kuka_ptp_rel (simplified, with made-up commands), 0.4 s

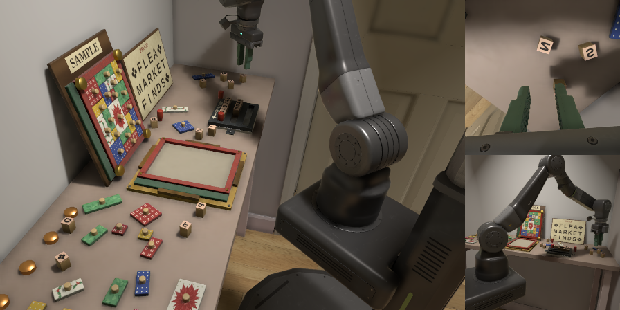R joints 12 46 64 -1 68 83, 634 -192 85, 1 -2 -100, 100 -7 2, 27. Torso joints 370. Camera -216 677 575, 57 -58 -58, -67 -74 7

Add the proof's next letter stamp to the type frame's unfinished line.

PTP_REL {A1 1.95, A2 5.54, A3 -6.11, A4 1.03, A5 1.62, A6 3.13}
